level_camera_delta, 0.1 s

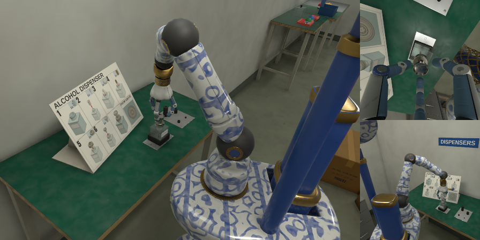R -20 653 959, 0 100 -1, 72 0 -69, 49, tips 0 -29 146, 32 19 147, -27 15 147. Base. Camera 792, 6 57 82, 99 -10 0

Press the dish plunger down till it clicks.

R501504501500500500490t500505500i496497500m504498500 B500500500
